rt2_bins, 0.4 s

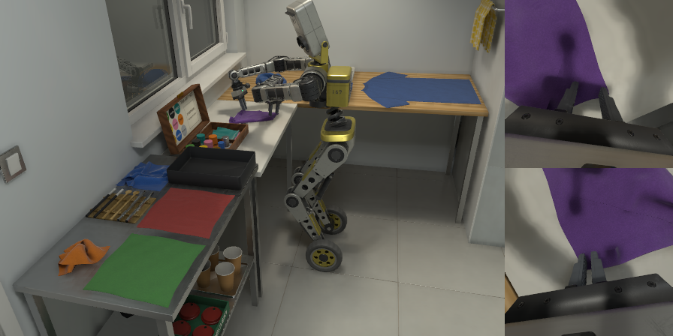R 509 -229 29, -28 5 -96, 18 98 0, 10. L 325 -212 15, 15 -13 -98, -64 -77 0, 39. Base. Camera -233 2149 959, 25 -84 -48, -96 -26 -5

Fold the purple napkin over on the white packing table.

0 134 128 150 124 110 132 187 128 128 128 128 128 128 164 128 128 128
